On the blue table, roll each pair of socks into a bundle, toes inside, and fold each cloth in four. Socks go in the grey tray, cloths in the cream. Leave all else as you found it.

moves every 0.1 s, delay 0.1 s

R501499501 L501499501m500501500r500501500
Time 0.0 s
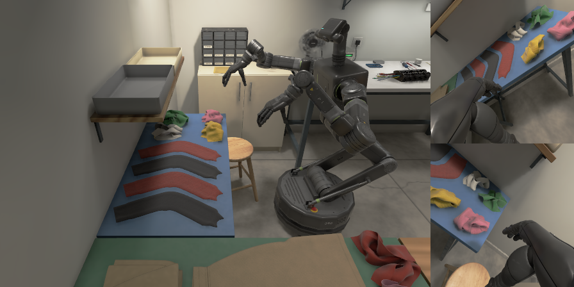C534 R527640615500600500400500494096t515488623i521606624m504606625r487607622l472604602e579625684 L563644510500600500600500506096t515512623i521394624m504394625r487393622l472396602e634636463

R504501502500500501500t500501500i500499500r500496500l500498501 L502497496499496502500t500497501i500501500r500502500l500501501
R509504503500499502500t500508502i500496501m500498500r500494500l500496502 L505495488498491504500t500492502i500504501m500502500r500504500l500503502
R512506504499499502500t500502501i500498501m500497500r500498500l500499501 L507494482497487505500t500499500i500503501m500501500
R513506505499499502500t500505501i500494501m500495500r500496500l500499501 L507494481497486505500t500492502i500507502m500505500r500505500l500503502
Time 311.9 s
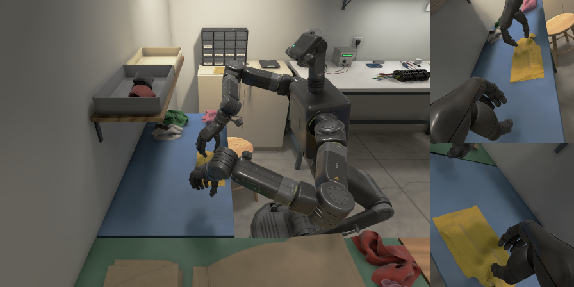C534 R493671488500600500411500455034t515522624i521572625m504572625r488572622l472574609e522610579 L493662419498600503554503416030t515474624i521431625m504429625r487429622l473427609e576633376

R500502475499506501500 L499497479t500502500i500499500
R500504472500506501500 Lm500501500
R501505471500507500500
R501504471500507501500
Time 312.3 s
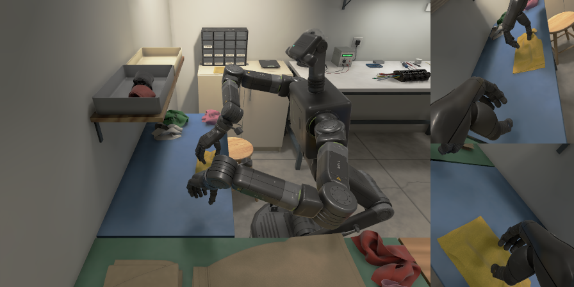C534 R493672476499600500407499463035t515521624i521572625m504572625r488573622l472574609e521612567 L492661411499600503555503416030t515475624i521431625m504430625r487430622l473428609e577632375

R501504470500506501500e500515464
R501504470500506501500e501524466
R501505471499506501500e503529466
R501505474499506501500e505527469
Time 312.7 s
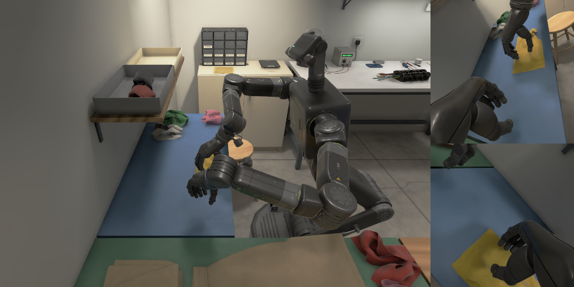C534 R493675463499600500404499473035t515521624i521572625m504572625r488573622l472574609e521618552 L492661411499600503555503416031t515476624i521430625m504430625r487430622l473428609e577633375

R501509485e504520480
R501511496
R500511501
R501510502
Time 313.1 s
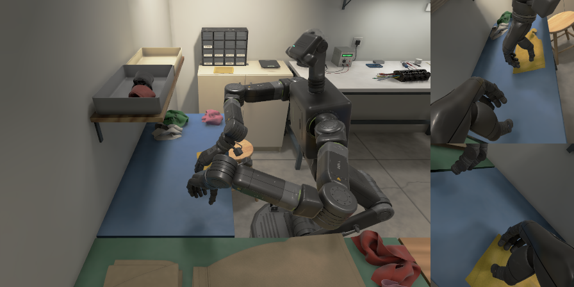C534 R493679457498600500403498477035t515521624i521572625m504572625r488573622l472574609e522626543 L492661411499600503555503416031t515476624i521430625m504430625r487430622l473428609e577632375

R501507501
R501504501
R501503501
R501502501e500508498
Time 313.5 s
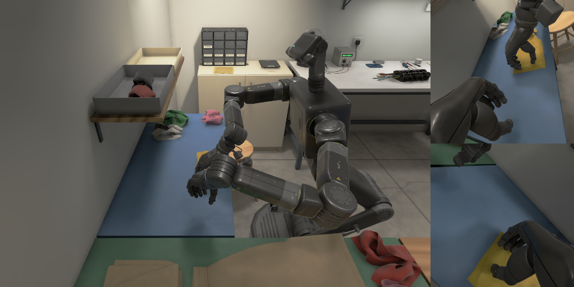C534 R493682457498600500403498477035t515521624i521572625m504572625r488573622l472574609e522629543 L492661411499600503555503416031t515476624i521430625m504430625r487430622l473428609e577632375

Re500508498
hold
hold
Rt500503500i500498500m500498500r500498500l500498500
Rt500504500m500499500r500494500l500494500
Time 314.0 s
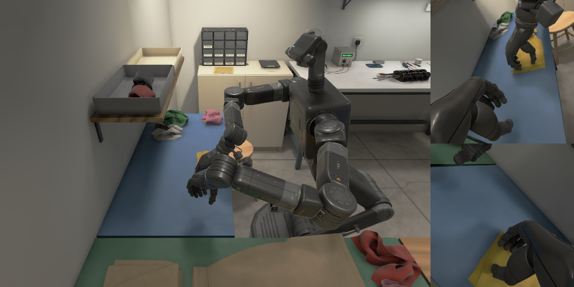C534 R493682457498600499403498477035t515521624i521572625m504572625r488573622l472574609e522631543 L492661411499600503555503416031t515476624i521430625m504430625r487430622l473428609e577633375

Rt501509498i500495499m500498499r500494500
Rt501509498i500495499m500498499r500495500l500495500
Rr500497500
Rm500498500
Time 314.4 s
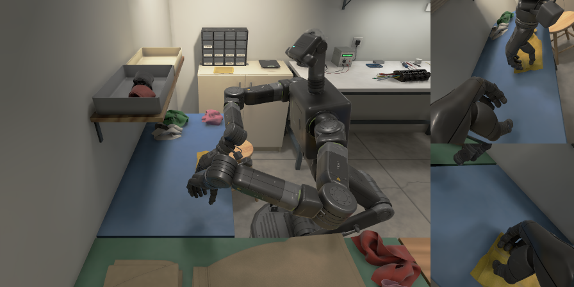C534 R493683457498600500403498477024t516529623i521567625m504569624r488566622l472568609e522631543 L492661411499600503555503416031t515476624i521430625m504430625r487430622l473428609e577633375

Rt500502500l501499500
Ri500498500r500499500l501498500
Rt500502500m500499500r500498500
Ri500498500m500498500l500498500
Rt500502500i500498500r500498500
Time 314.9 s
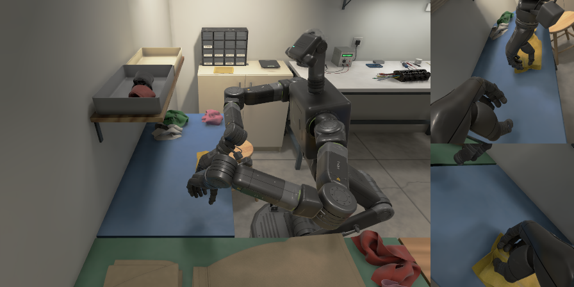C534 R493683457498600500403498477018t516532622i521565625m504567624r488564622l473566609e522631543 L492661411499600503555503416031t515476624i521430625m504430625r487430622l473428609e577633375

Rt500502500m500498500l500498500
Rt500502500i500498500r500498500
Rt500502500i500498500m500498500l500498500
Rt500502500i500498500r500498500
Rt500502500i500498500m500498500l500498500
Rt500502500i500497500m500498500r500498500
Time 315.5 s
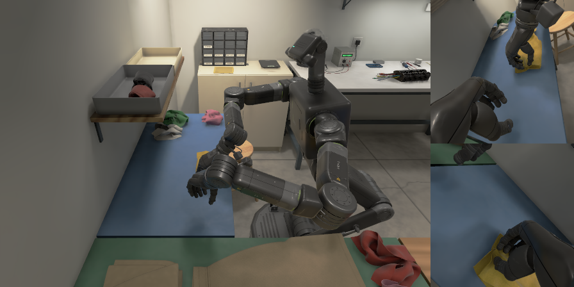C534 R493683457498600500403498477013t516535623i521562625m504564624r488561622l473563609e522631543 L492661411499600503555503416031t515476624i521430625m504430625r487430622l473428609e577633375

Rl500498500
Rt500502499i500497499m500498500r500498500
Rt500503499i500497499r500498500l500498500
Rm500498500
hold
R501498501
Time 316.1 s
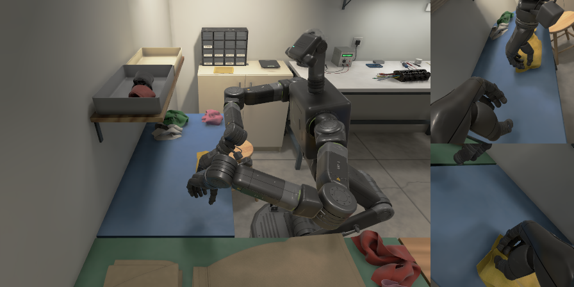C534 R493683457498600500403498477008t516537622i521559624m504561624r488558622l473560609e522631543 L492661411499600503555503416031t515476624i521430625m504430625r487430622l473428609e577633375

R501493502
R500488504
R500485505i500499500r500499500l500499500
R501484505
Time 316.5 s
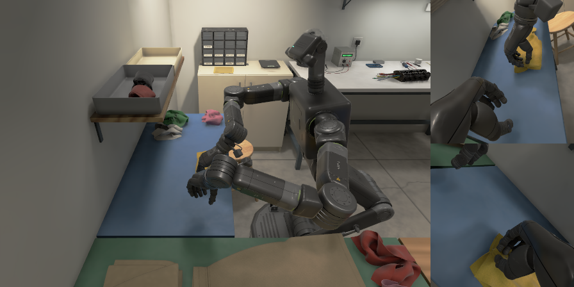C534 R493680458498600500403498477006t516539622i521558624m504561624r488558622l473560609e522630544 L492661411499600503555503416031t515476624i521430625m504430625r487430622l473428609e577633375

R501481506t500501500m500499500
R500478508
R500476509t499495503i500502502m500499501r500497500l500497500
R501478509t499497503i500499502m500497501r500495500l500494500
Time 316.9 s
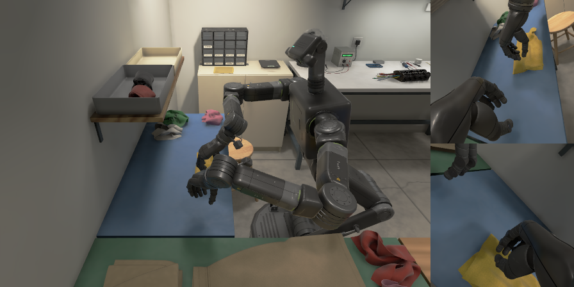C534 R493672460498600499403498477004t516539622i521558624m504560624r488557622l472559609e521626547 L492661411499600503555503416031t515476624i521430625m504430625r487430622l473428609e577633375

R501486506t499499502i500498501m500496501r500495500
R501495502t500504500i500494500m500495500
Rt500506500i500493500m500494500
Rm500494500
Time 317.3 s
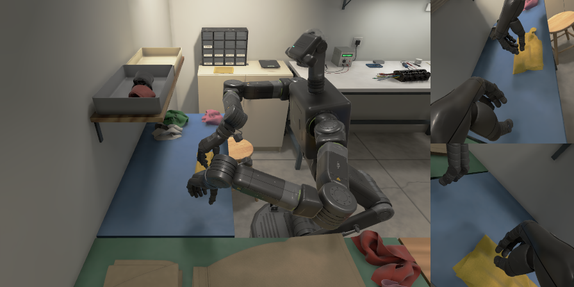C534 R493667462498600500403498477002t515538624i521555626m504555626r488552622l472553609e521623549 L492661411499600503555503416031t515476624i521430625m504430625r487430622l473428609e577633375

Rt500504500
Rt500503499i500496499m500499499
R501501500500501500500t500502499i500498499m500501499r500501500l500501500
R501504498500502500500i500499499
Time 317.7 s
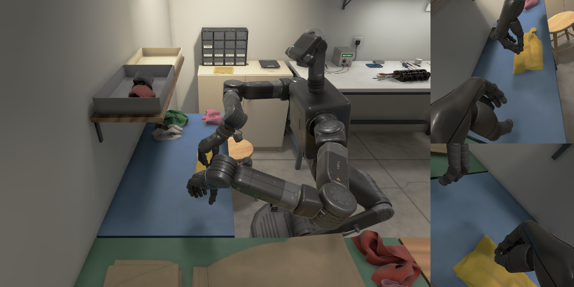C534 R493667462498600500403498477000t515541625i521552626m504551625r488551622l472553609e521623548 L492661411499600503555503416031t515476624i521430625m504430625r487430622l473428609e577633375

R501507497500502500500t500496499i500506500m500506500r500507500l500507500
R501507497500503500500t500499500i500504500m500502501r500502500l500503500
R501506498500503500500t500496500i500506500m500506501r500506500l500505500
R501506497500503500500t500499500i501507501m500501500r500501500l500501500
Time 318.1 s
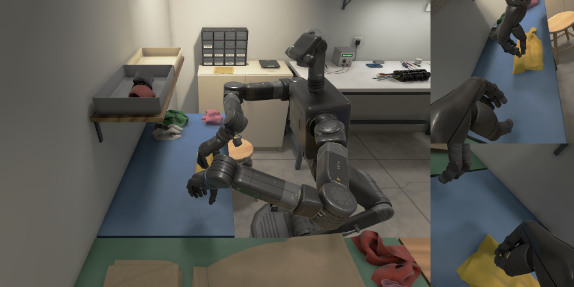C534 R493670460498600500402498481000t515538624i521551626m504555625r488556622l472557609e521625546 L492661411499600503555503416031t515476624i521430625m504430625r487430622l473428609e577633375

R501506497t500495500i500509500m500506500r500506500l500506500
R501507497500502500500t500499500i500504500m500501500r500500499l500501500
R501507497500503500500t500495500i500505499m500505500r500505500l500506500
R501507497500503500500t500499500i500500499m500501500r500501500l500501500
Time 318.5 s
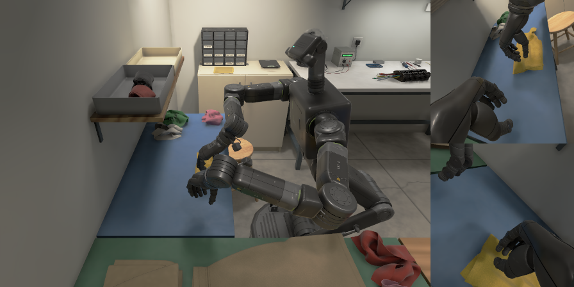C534 R493674459499600500401499484009t515535624i521559626m504559625r488559621l472561609e522627544 L492661411499600503555503416031t515476624i521430625m504430625r487430622l473428609e577633375

R501506497499503500500t500494500i500506500m500506500r500506500l500506500
R501506498499503500500t500490500i500510500m500510500r500509500l501509500
R500507499t500488500i500512500m500512500r500509500l500512500
R501508500r500509500
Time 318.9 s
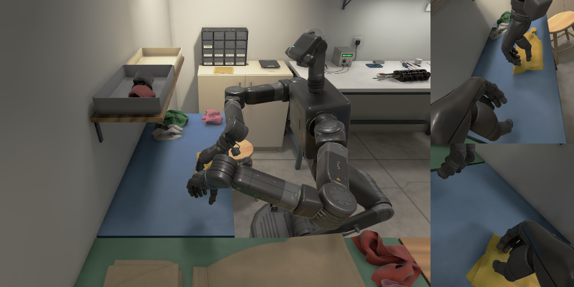C534 R493677457499600500401499488025t515527625i521567625m504567625r488567622l473569610e523629541 L492661411499600503555503416031t515476624i521430625m504430625r487430622l473428609e577633375

R501508500
R501508501
R501507501
R501504501
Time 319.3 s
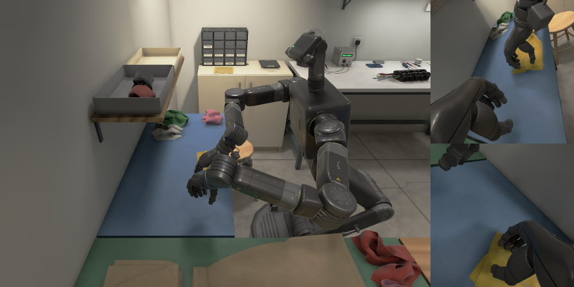C534 R493681457499600500401499488037t514521624i521573625m504573625r488574621l472575610e523631541 L492661411499600503555503416031t515476624i521430625m504430625r487430622l473428609e577633375

R501502501
R501502501
R501502501
Rt501502500i500499500m500498500r500499500l500499500
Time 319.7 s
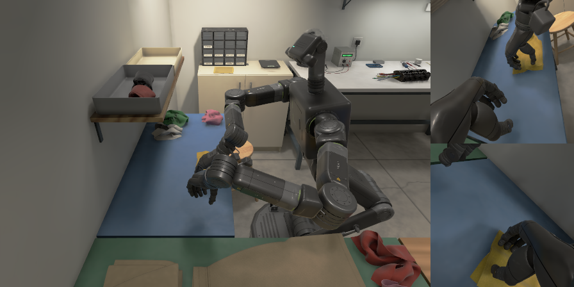C534 R493682457499600499401499488037t514521624i521572625m504573625r488574621l472575610e523632541 L492661411499600503555503416031t515476624i521430625m504430625r487430622l473428609e577633375

Rt501505500m500499500r500494500l500494500
Rt501509499i500496500m500498500
Rt501513498i500494499m500497499r500495500
Rt501511498i500494499r500497500l501497500
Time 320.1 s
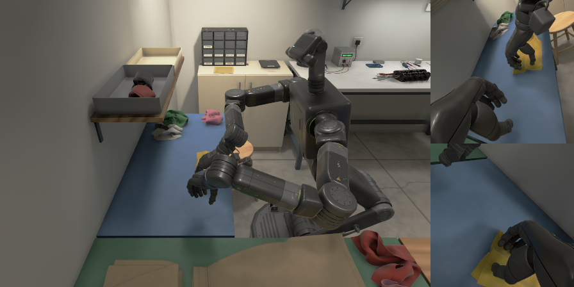C534 R493682457499600499401499488030t515526624i521570625m504572625r488568621l472570610e523632540 L492661411499600503555503416031t515476624i521430625m504430625r487430622l473428609e577633375

Rt501510498i500494499m500496499r500497500l500497500
Rt501505499r500497500
Rt500506499i500496500m500496500r500497500l500497500
Rt500505499i500496500r500497500
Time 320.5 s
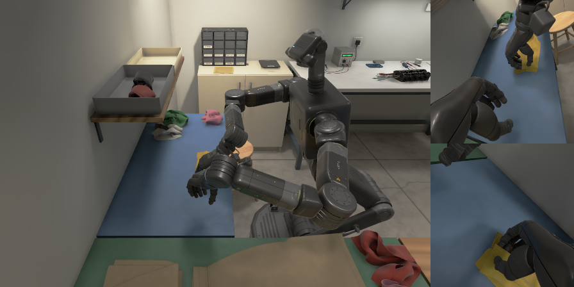C534 R493683457499600499401499488015t516536622i521564624m504567624r488565621l472567610e523632540 L492661411499600503555503416031t515476624i521430625m504430625r487430622l473428609e577633375

Rt500505499i500496499m500497500l500497500
Rt500505499i500495499m500497500r500497500l500497500
Rt500504499i500496499m500497500
Rm500497500r500497500l500498500
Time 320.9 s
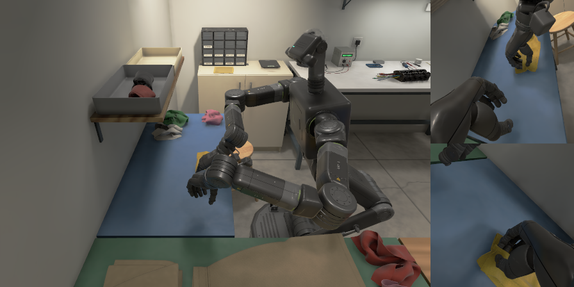C534 R493683457499600499401498488008t516540622i521561624m504564624r488562622l472564610e523632540 L492661411499600503555503416031t515476624i521430625m504430625r487430622l473428609e577633375

Rt501505498i500496499m500497499l500498500
Rt501505499r500498500l500498500
hold
Ri500496499r500499500
Rm500498500r500498500l500499500
Rt501504498i499495499
Rl500499500
Rt501505498l500499500
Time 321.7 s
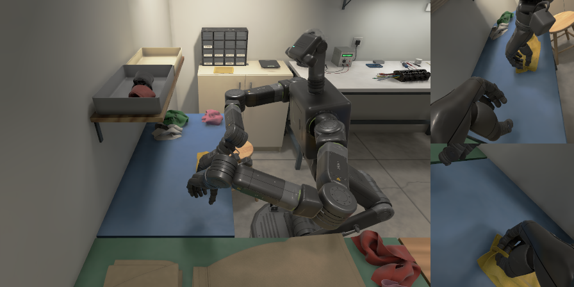C534 R493683457499600499401499488003t516542621i521559624m504560624r488558622l472560610e523632540 L492661411499600503555503416031t515476624i521430625m504430625r487430622l473428609e577633375

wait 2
R501499502i500495499m500499500r500499500
R501498502
R501497501m500498500l501499500
R501496501r500499500
R501493501t501506499e500493498
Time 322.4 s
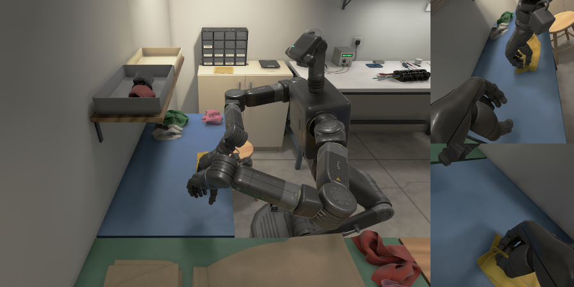C534 R493682457499600499401499488002t516542621i521558624m504559624r488557622l472559610e523632541 L492661411499600503555503416031t515476624i521430625m504430625r487430622l473428609e577633375

R501491502i500496499r500499500
R501490503t501506498l500499500
R501490503t501507497i500494498m500498499r500498500l500498500
R501486505
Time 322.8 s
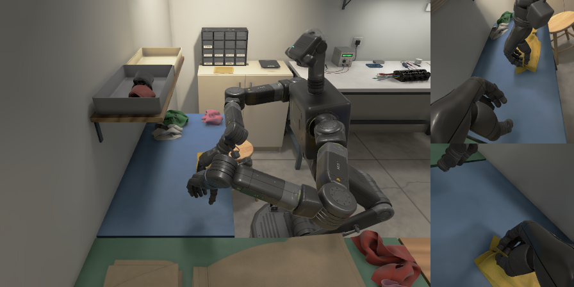C534 R493680458499600499401499488001t516542622i521559625m504559624r487556622l473558610e523630541 L492661411499600503555503416031t515476624i521430625m504430625r487430622l473428609e577633375

R501482507
R500480508t501507498
R500479508
R501480507
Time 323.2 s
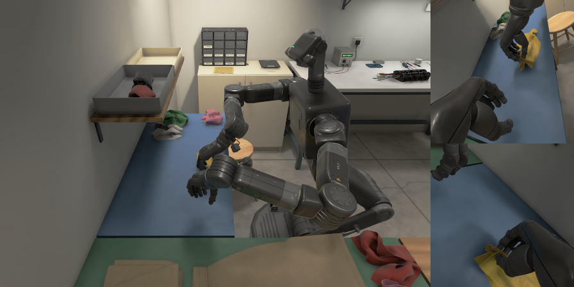C534 R493673460499600499401499488001t516542622i521558625m504558624r487555622l473556609e522627543 L492661411499600503555503416031t515476624i521430625m504430625r487430622l473428609e577633375

R501481507
R500487505
hold
hold
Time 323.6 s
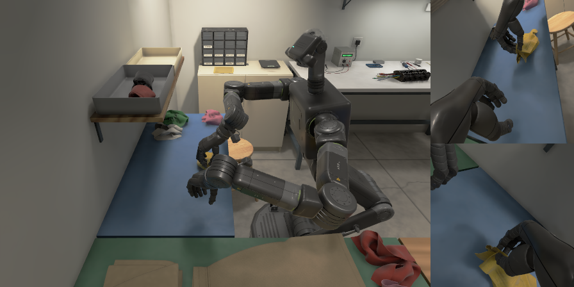C534 R493666462499600499401499488001t516543622i521558625m504558624r487555622l473556609e521623546 L492661411499600503555503416031t515476624i521430625m504430625r487430622l473428609e577633375

hold
hold
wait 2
R501485505500499501500e501480503
R501470510500499502500e501469508
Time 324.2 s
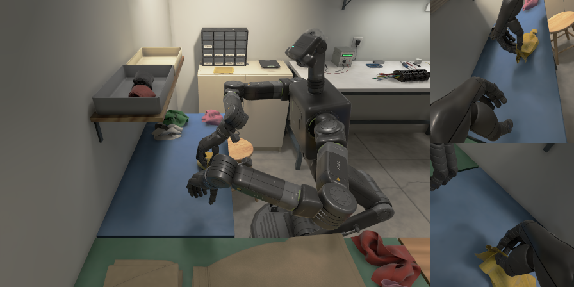C534 R493666462499600500401499488001t516543622i521558625m504558624r487555622l473556609e521623545 L492661411499600503555503416031t515476624i521430625m504430625r487430622l473428609e577633375

R501462512500499503500e502469510
R501465512500498502500e504469510
R500463511500498502500e505471511
R501464511500498502500e506472510
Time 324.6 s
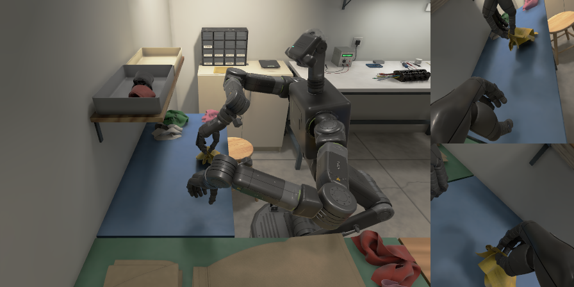C534 R492650467495600500401495486001t516543622i521558625m504558624r487555622l473556609e522610550 L492661411499600503555503416031t515476624i521430625m504430625r487430622l473428609e577633375

R501468509e507474508
R500470506499499502500e507476505
R501472505e506483502
R501473505500499502500e507482501
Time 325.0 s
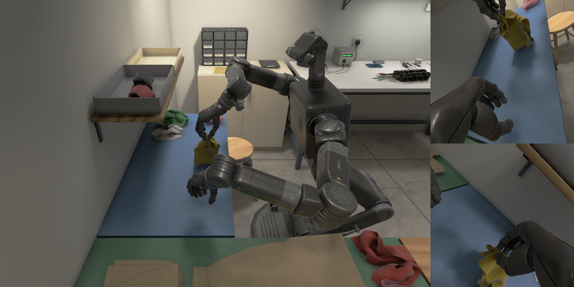C534 R492637470493600499402492484001t516543622i521558625m504558624r487555622l473556609e525598554 L492661411499600503555503416031t515476624i521430625m504430625r487430622l473428609e577632375

R501471505500499502500e510477503
R501473505e509481502
R501483503499500501500e505490500
hold
